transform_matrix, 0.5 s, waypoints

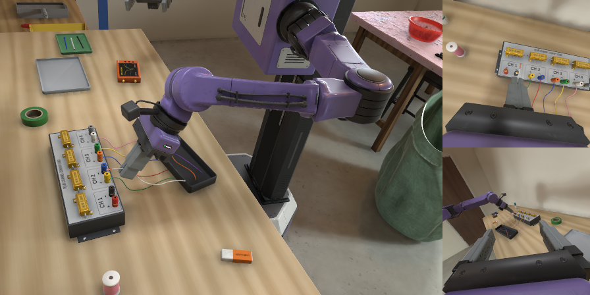R 446 -47 225, 32 94 -7, 93 -33 -15, 94. L 549 498 100, 53 8 -84, 16 -99 0, 0. Camera 605 1040 630, -32 -71 -63, -95 28 16
right matrix: 0.162 0.933 0.322 0.446 0.018 -0.329 0.944 -0.047 0.987 -0.147 -0.070 0.225; gripper: 0.094
left matrix: 0.833 0.160 0.529 0.549 0.137 -0.987 0.083 0.498 0.535 0.003 -0.845 0.100; gripper: 0.000

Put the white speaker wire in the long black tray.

right matrix: 0.161 0.933 0.322 0.445 0.018 -0.329 0.944 -0.047 0.987 -0.147 -0.070 0.225
left matrix: 0.776 -0.345 0.528 0.507 -0.381 -0.923 -0.043 0.430 0.502 -0.168 -0.848 0.105; gripper: 0.002
